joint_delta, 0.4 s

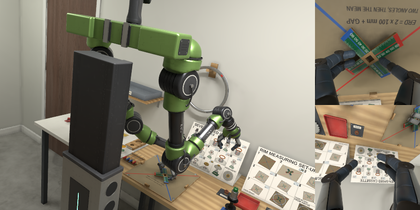R joints 12 6 123 -24 -90 -121, 545 -339 322, 36 12 -93, -31 95 0, 45, tips 0 -32 145, 12 30 147, -12 30 147. L joints -44 25 44 -34 -98 -45, 461 -42 13, 6 6 -100, 7 100 7, 51, tips 0 34 134, 12 -33 135, -12 -35 136. Torso joints 795. Base. Camera -752 -694 914, 79 52 -31, 59 -80 16

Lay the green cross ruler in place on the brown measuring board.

R500500501500500500499t500500500i500501500m500501500 L519483556513473470482t500485494i500511496m500512496 B500500500
